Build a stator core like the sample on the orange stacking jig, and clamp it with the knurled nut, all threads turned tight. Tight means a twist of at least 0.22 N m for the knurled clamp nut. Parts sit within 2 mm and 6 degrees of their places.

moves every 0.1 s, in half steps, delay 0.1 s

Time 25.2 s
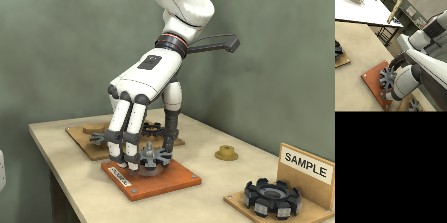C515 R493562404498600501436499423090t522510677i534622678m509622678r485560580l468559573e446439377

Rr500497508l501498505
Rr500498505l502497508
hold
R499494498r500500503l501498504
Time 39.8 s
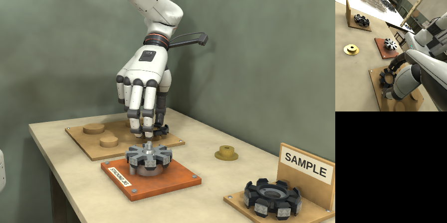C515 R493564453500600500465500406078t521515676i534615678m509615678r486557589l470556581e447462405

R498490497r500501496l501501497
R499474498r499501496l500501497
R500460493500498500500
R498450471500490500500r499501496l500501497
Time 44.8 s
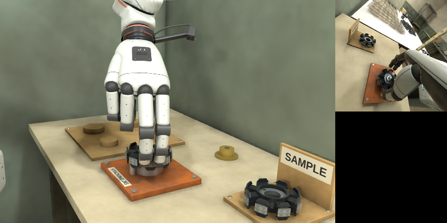C515 R493558403498600499510499400093t521509677i534623678m509623678r486557591l469557581e432431373

R502464499r500500502l501500502
R513460508500496500500r500500502l501500502
R533470520500486500500
R551484532500476500500t500505500i500494500m500494500l501499502
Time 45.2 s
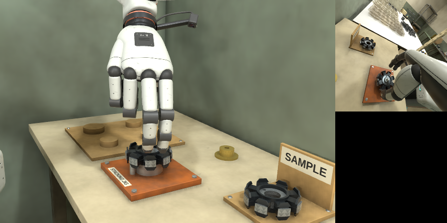C515 R496551406498600499515499401093t521509677i534623678m509623678r486557594l470556584e431430372

R565490537500468500500t500511500i500489500m500489500
R570494540502464499500t500511500i500488500m500488500
R568500541503464498500t500511500i500488500m500488500
R569504543502464496500t500510500i500488500m500488500
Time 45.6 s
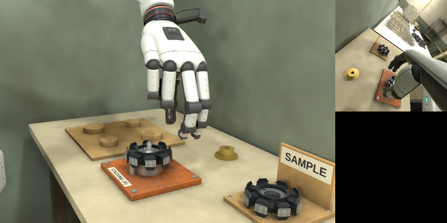C515 R511550415497600499539500408066t522522677i534609678m509609678r486557594l470556585e435434376

R569506543502464496500t500509500i500490500m500490500
R567510543503466498500t500509500m500495500
R568516541503466498500t500500499r500500499l500500499
R562520536504468495500t500504499i499496499m500496499r500501497l500500497
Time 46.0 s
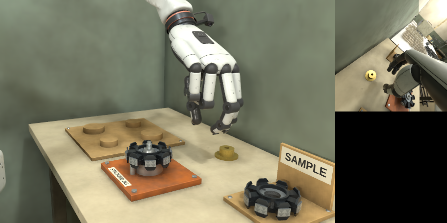C515 R527553424498600498562500422047t522531677i534599678m509600678r486557594l470556585e441439381

R547524530504474495500t499503500i500499500m500499500r499500500l500499500
R530522520503480498500t500503500i500499500m500499500r499500500l500500501
R517520510503490498500t500500501i500501500m500501500r500500501
R507514502t500501500i500501500m500501500
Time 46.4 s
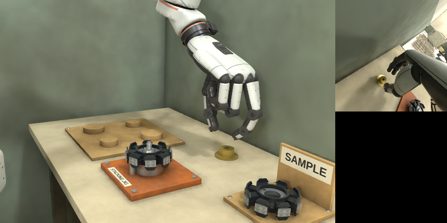C515 R535558429499600499573501432043t521534676i534598678m509598678r486557593l469555584e445442383

R500508500
Rt500501500
hold
R499498498
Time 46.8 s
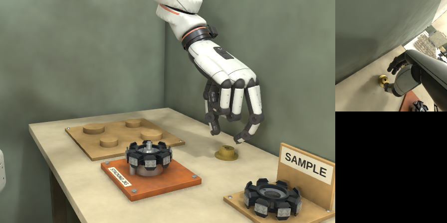C515 R535559430499600500573500432043t522535677i534599678m509599678r486557593l470556584e445442384

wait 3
R499502498500498500500
R497510500500496500500
R496522501500490500500
R497532502502484499500
